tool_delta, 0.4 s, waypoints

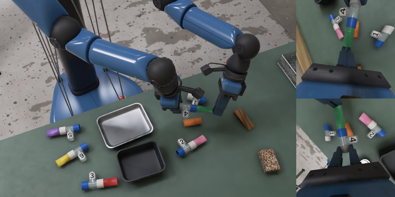R 100 842 500, 28 95 11, -14 16 -98, 25. L 230 843 483, -22 88 -42, 12 45 88, 4. Camera 935, 1 85 53, 100 -1 0

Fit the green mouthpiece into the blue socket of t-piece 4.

R500500500500500500475 L504500501500500500497
